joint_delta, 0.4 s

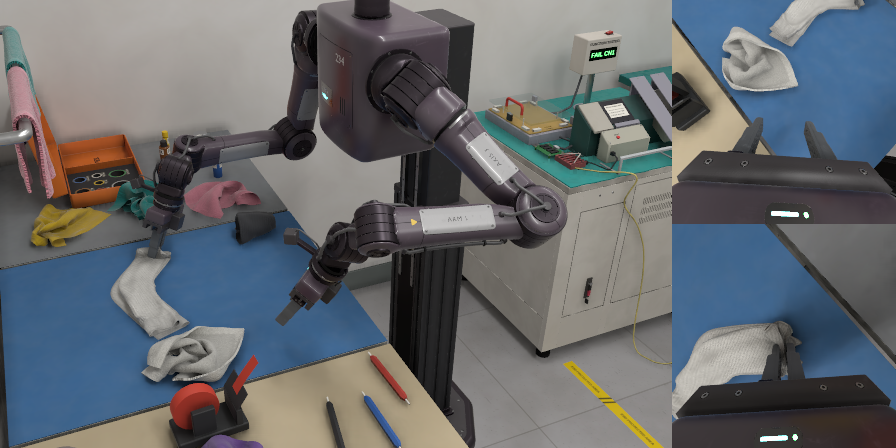R joints 4 16 -5 96 -49 -70 97, 512 -214 798, 36 2 -93, -59 -77 -24, 8. L joints -40 45 24 132 -64 -20 47, 343 250 892, 40 -40 -82, -71 -71 0, 59. Torso joints 767. Base. Camera 734 1333 1744, -36 -79 -50, -91 41 -1

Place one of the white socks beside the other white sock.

R552467474465481375498497 B500500500
